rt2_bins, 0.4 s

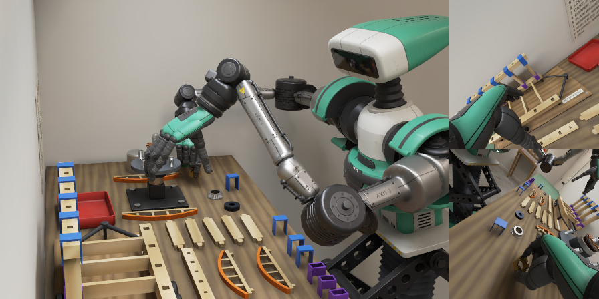R 441 -401 901, 1 1 -100, 5 100 1, 14, tips 15 27 124, 15 66 125, 7 45 63, -10 43 56, -22 42 51. L 583 110 1094, 0 0 -100, -100 0 0, 96, tips 15 12 123, 21 -106 124, 4 -106 125, -13 -107 122, -28 -104 102. Base. Camera 819 1328 1541, -25 -92 -31, -97 25 2

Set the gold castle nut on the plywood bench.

0 128 128 123 128 128 128 255 128 128 128 128 128 128 128 128 128 128 128 128 128 128 128 128 128 128 128 128 128 0 128 128 128 128 128 128 128 128 128 128 128 128 128 128 128 128 128 128
